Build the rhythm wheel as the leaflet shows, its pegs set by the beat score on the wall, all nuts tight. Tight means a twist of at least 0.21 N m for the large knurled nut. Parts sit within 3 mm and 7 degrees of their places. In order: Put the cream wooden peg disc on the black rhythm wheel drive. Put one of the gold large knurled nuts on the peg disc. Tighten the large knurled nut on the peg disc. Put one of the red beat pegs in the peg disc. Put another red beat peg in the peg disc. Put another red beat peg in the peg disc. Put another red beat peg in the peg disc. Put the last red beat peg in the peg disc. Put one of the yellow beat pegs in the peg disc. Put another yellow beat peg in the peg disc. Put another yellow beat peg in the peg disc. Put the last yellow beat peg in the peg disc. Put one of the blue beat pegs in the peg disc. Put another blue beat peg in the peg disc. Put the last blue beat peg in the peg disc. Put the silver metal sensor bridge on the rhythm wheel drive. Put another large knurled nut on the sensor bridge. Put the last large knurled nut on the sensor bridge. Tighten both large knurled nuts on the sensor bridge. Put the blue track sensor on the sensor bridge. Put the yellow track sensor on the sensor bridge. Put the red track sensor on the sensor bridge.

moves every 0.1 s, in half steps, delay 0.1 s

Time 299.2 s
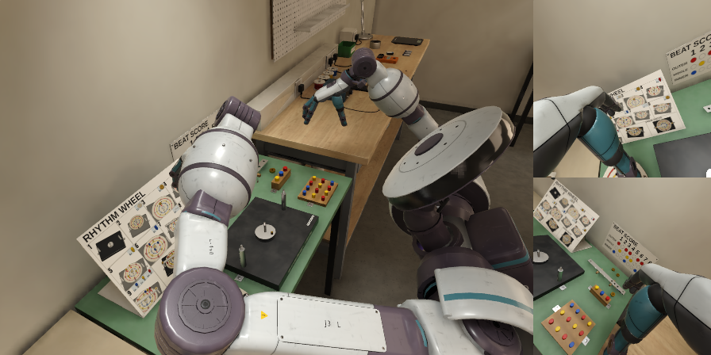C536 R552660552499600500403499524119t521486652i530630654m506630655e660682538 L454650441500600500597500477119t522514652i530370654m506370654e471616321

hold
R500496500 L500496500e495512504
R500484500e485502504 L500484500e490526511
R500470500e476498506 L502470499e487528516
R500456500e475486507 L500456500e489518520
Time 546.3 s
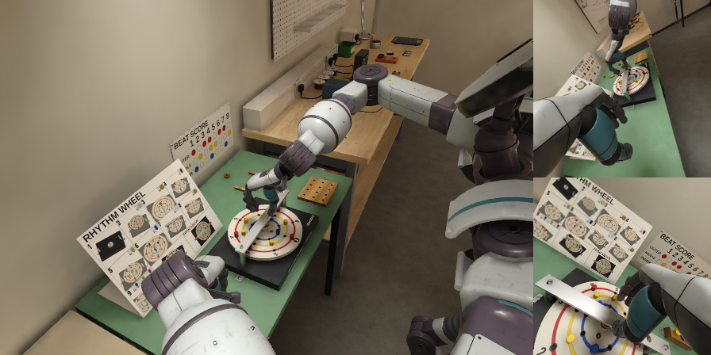C536 R489697473499600499414500550040t521528653i533588655m509589654e589623545 L464680371500600500494500400042t522473653i534411654m509411654e525627255

R459502598500510500500e523496512
R459508602500510500500e523502512
R456508604501510502500e517504508
R457512603501512502500e511506506
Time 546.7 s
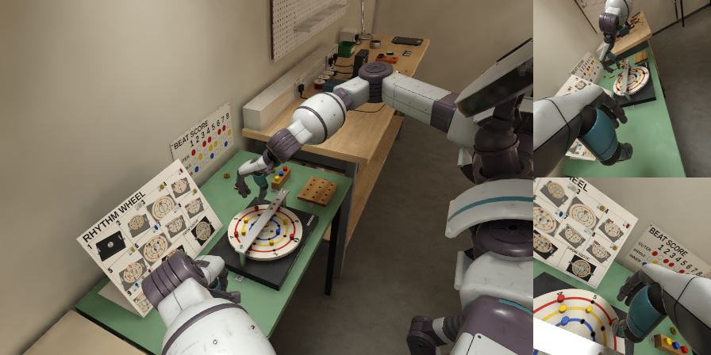C536 R481697492500600499417501556040t521528653i533588655m509589654e594622547 L464680371500600500494500400042t522473653i534411654m509411654e525627255

R457512603500512500500e509508505
R457514603500512500500e503508501
R456514604501510502500e497508499
R457518603503512501500e491510495
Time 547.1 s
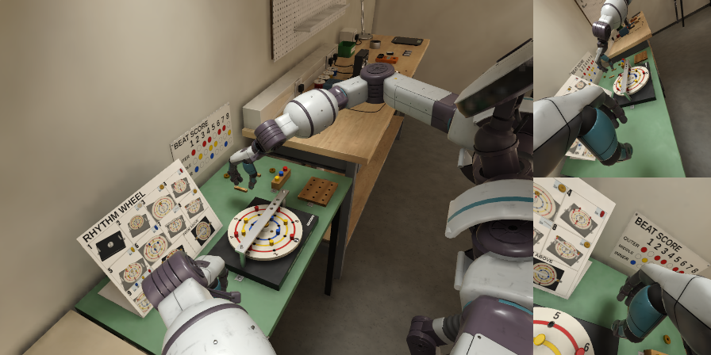C536 R472700514500600498422501562040t521528653i533588655m509589654e595623548 L464680371500600500494500400042t522473653i534411654m509411654e525627255

R457522603503512501500e488514492
R456520600503512501500e482514488
R456526600501510502500e477516486
R457532597501510502500e471522484
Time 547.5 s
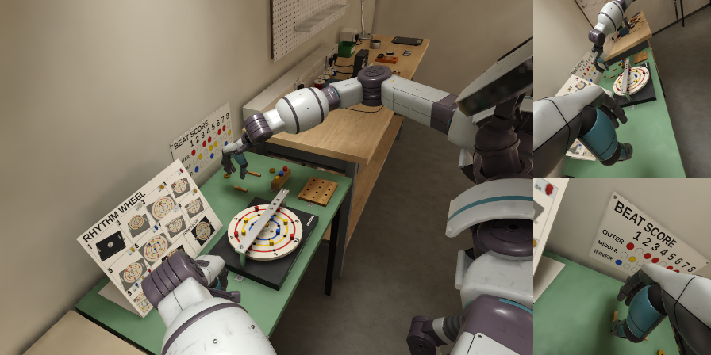C536 R464703535501600499427501568040t521528653i533588655m509589654e593625546 L464680371500600500494500400042t522473653i534411654m509411654e525626255

R458532599503512503500e470522480
R460536589503510501500e466526476
R465538580503508501500e465528474
R472544562503506501500e467530475
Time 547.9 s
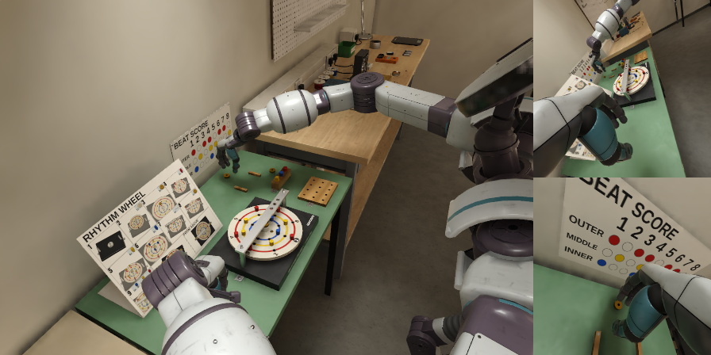C536 R455710555501600499432501574040t521528653i533588655m509589654e586630542 L464680371500600500494500400042t522473653i534411654m509411654e525627255

R481544541e476528480
R488538523e487522486
R492526508
R498514501
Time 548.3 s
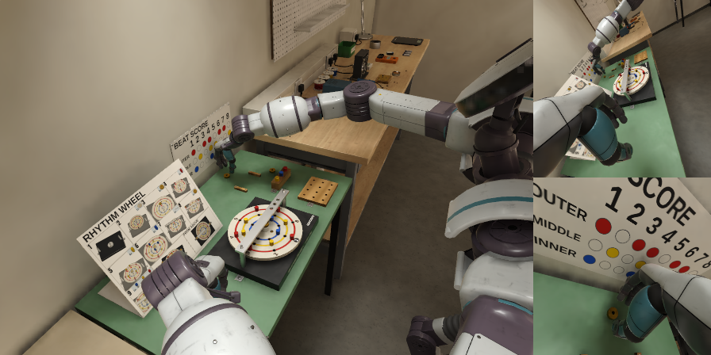C536 R451719565501600499434501575040t521528653i533588655m509589654e580636538 L464680371500600500494500400042t522473653i534411654m509411654e525627255

R502506499501500502500
R500500500
hold
hold
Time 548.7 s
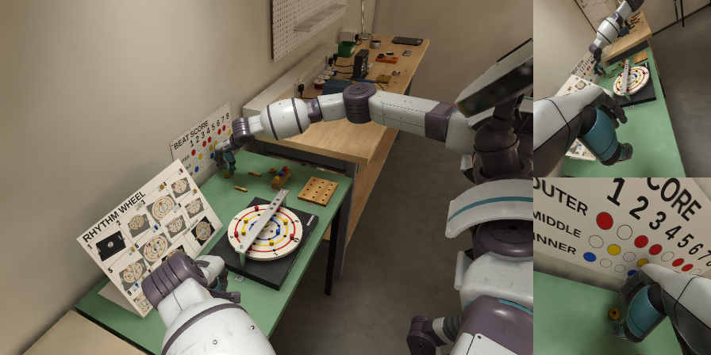C536 R451721566500600500434500575040t521528653i533588655m509589654e580637537 L464680371500600500494500400042t522473653i534411654m509411654e525627255

hold
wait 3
R497514499
R497528497
R497536497
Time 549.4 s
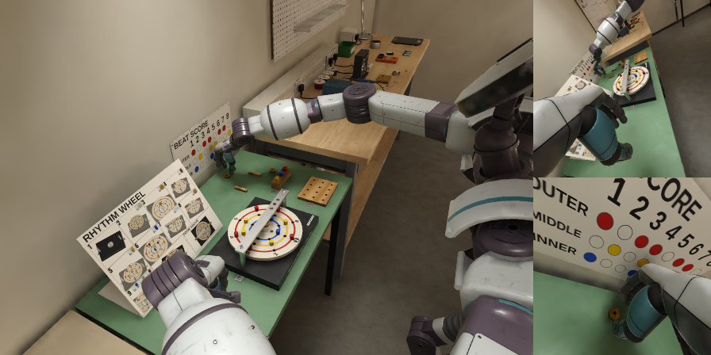C536 R451721565500600500434500575040t521528653i533588655m509589654e580637537 L464680371500600500494500400042t522473653i534411654m509411654e525627255

R497532499
R499524498
R500514500
R501504502
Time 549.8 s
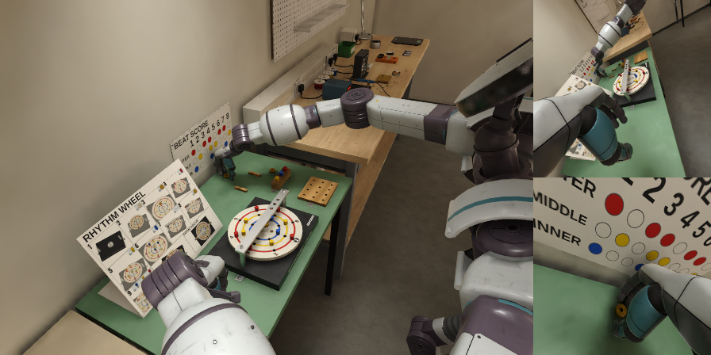C536 R450728565500600500434500575040t521528653i533588655m509589654e578641535 L464680371500600500494500400042t522473653i534411654m509411654e525627255

hold
hold
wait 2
Rt500503500i500497500m500497500
Rt500504500i500495500m500495500
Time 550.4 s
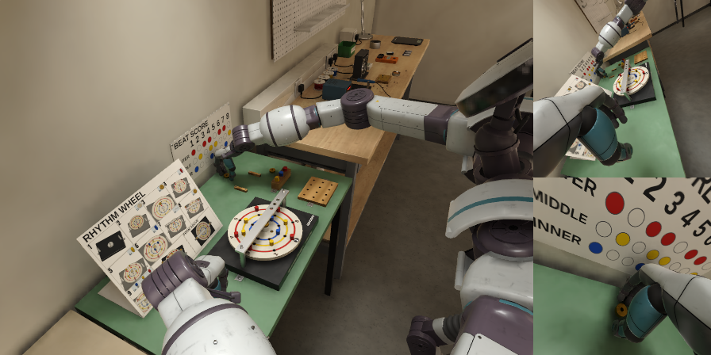C536 R450728565500600500434500575040t521528653i533588655m509589654e579641535 L464680371500600500494500400042t522473653i534411654m509411654e525627255

hold
R500504500t500503500i500495500m500495500
Rt500503500i500495500m500495500
Ri500495500
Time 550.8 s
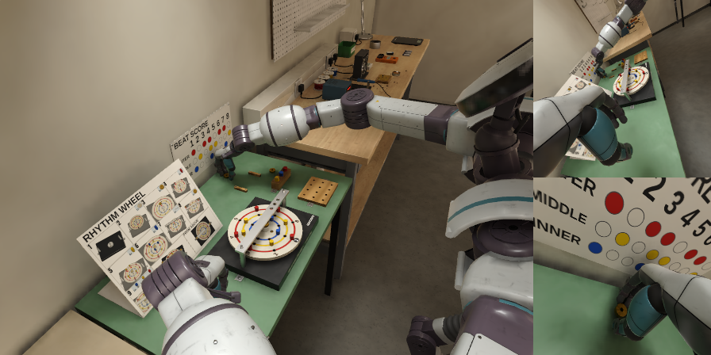C536 R450728565500600500434500575031t522531653i534583655m509583654e579641535 L464680371500600500494500400042t522473653i534411654m509411654e525627255

Rt500503500i500494500m500495500
Rt500503500i500494500m500495500
Rt500504500i500494500
Ri500494499m500495500
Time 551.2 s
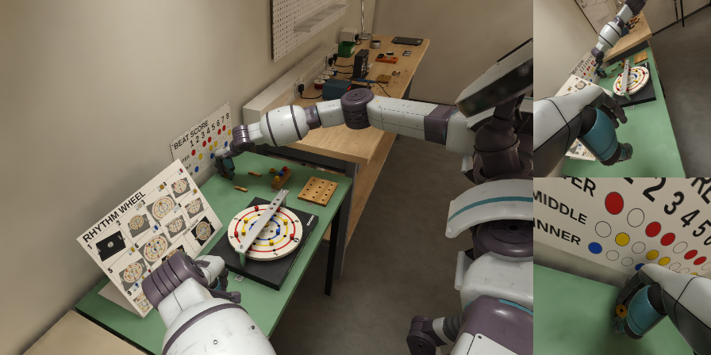C536 R450728565500600500434500575022t522534653i534578655m509577654e579641535 L464680371500600500494500400042t522473653i534411654m509411654e525627255

Rt500499500i500499499m500498500
Rt500505499i499496499m500498499
Rt501512497i499494498m500496497
Rt501517496i499491498m499494497
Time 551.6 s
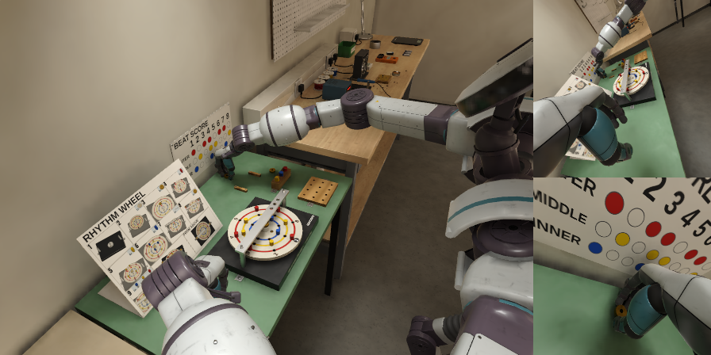C536 R450728565500600500434500575020t522535653i534576655m509575654e579641535 L464680371500600500494500400042t522473653i534411654m509411654e525627255

R500502500
R500498500i498491497m499493498
R500490500i498490497
R500478500t502515496
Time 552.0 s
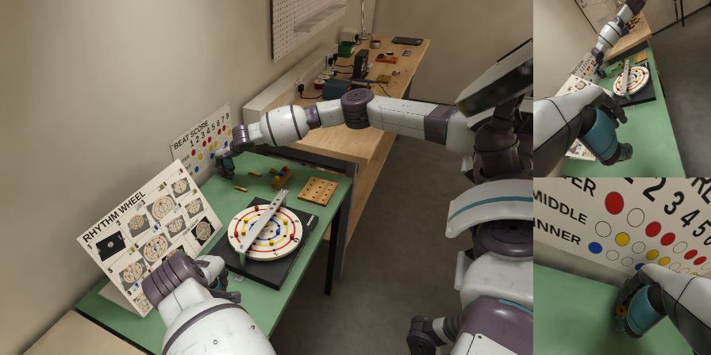C536 R451728565500600500434500575018t521537653i534576655m508575654e579641535 L464680371500600500494500400042t522473653i534411654m509411654e525627255

R502466488e506474508
R507464466500496500500t502513497i499492498m500495498
R511464445500488500500t501510497i499493498m500496498
R515470433499480498500
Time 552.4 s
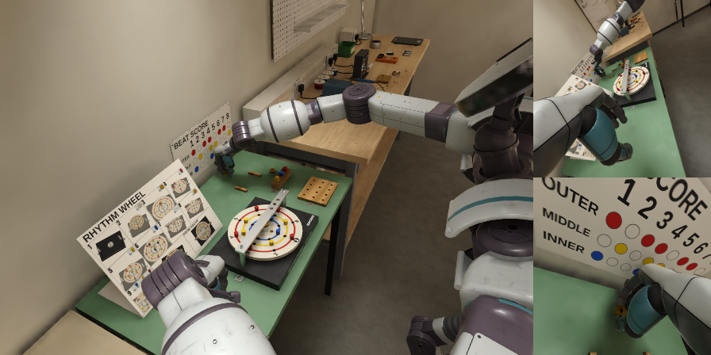C536 R451722561500600500433500574018t522537653i534576655m508574654e580637537 L464680371500600500494500400042t522473653i534411654m509411654e525627255

R513472429499472498500t501512497i498492497m500495498
R514476426499466498500t501514496i498491497e528480520
R514476426497462499500t501516496m500494498e528480520
R514476426497460499500e525482518
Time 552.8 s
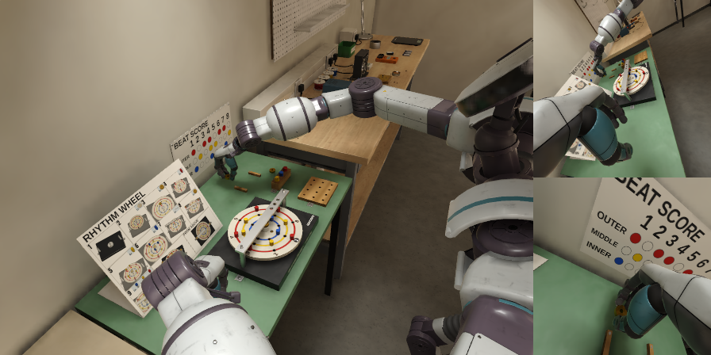C536 R454716546500600501419499559018t521536653i533575655m509574654e586633542 L464680371500600500494500400042t522473653i534411654m509411654e525627255

R516480430497460499500e522488515
R513482429497462499500e520488511
R514482431497462499500e515490509
R513482429497462499500e512490508
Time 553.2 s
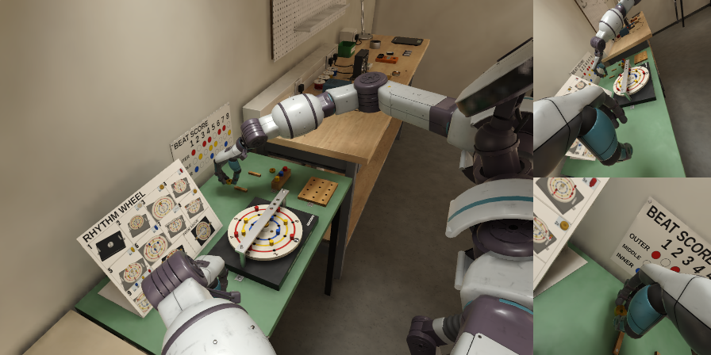C536 R457712531500600501406500535018t521537653i533576655m509574654e591630545 L464680371500600500494500400042t522473653i534411654m509411654e525627255

R513480429497462499500e509490507
R513482429497462499500e506492504
R513482429498462501500e503492503
R513482429497462499500
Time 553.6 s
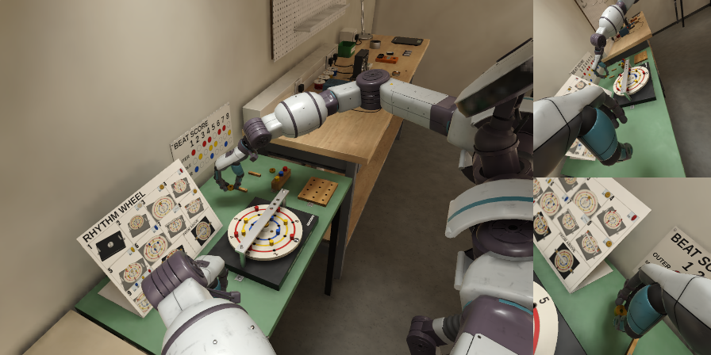C536 R459708517500600501400500509018t521537653i533576655m509574654e592628546 L464680371500600500494500400042t522473653i534411654m509411654e525627255

R513484429497462499500
R511482430499462498500
R513484429499460498500
R512484427497462499500e489498494
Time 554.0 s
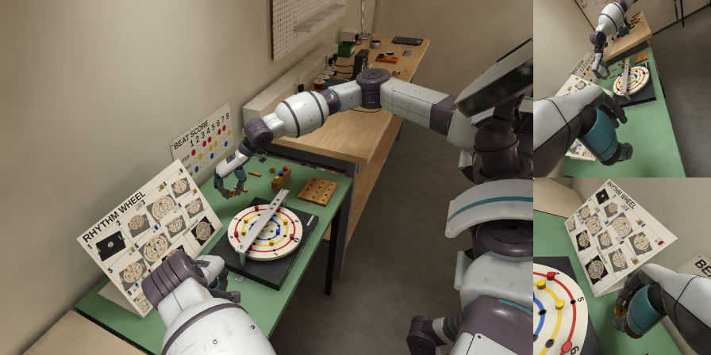C536 R462704502500600501402500482018t521537653i533576655m509574654e592627546 L464680371500600500494500400042t522473653i534411654m509411654e525627255

R513484429497462499500e488498492
R513484429498462501500e485500491
R512482427498462501500
R512486427499462498500
